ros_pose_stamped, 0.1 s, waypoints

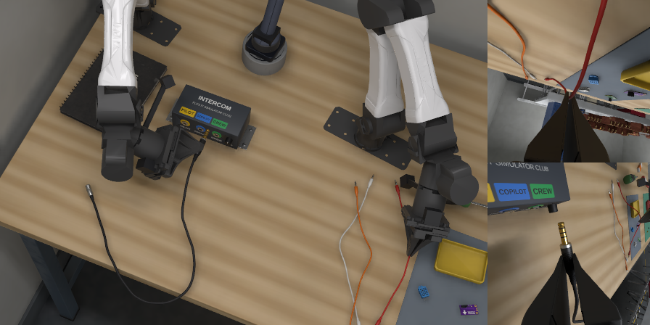R 319 19 93, -33 70 -63, -9 64 76, 11. L 280 483 59, 70 23 -67, -37 93 -6, 3. Camera 971 420 1492, -42 -19 -89, -50 86 5
right_pose: {position: {x: 0.3186, y: 0.0185, z: 0.0935}, orientation: {x: 0.112, y: -0.896, z: -0.409, w: 0.131}}
right_gripper: {position: 0.0115}
left_pose: {position: {x: 0.2805, y: 0.4831, z: 0.0586}, orientation: {x: -0.184, y: 0.895, z: 0.048, w: 0.404}}
left_gripper: {position: 0.0026}

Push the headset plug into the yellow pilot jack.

right_pose: {position: {x: 0.3301, y: -0.0211, z: 0.0835}, orientation: {x: 0.110, y: -0.894, z: -0.414, w: 0.132}}
right_gripper: {position: 0.0016}
left_pose: {position: {x: 0.2816, y: 0.4831, z: 0.0595}, orientation: {x: -0.181, y: 0.897, z: 0.048, w: 0.401}}
left_gripper: {position: 0.0007}
